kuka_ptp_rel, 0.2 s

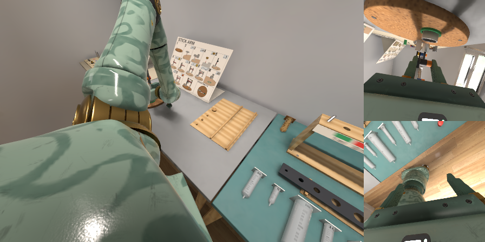R joints 126 58 -76 135 -106 131 -146, 346 -223 254, 0 0 -100, 0 -100 0, 110. L joints -21 130 -37 117 79 -89 -163, 237 699 86, -31 89 -34, -94 -33 0, 34. Torso joints 204. Base. Head 66 46. Camera 161 73 458, 28 64 -72, 91 -41 0

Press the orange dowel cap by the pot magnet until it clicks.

L: GRIP(19.0)
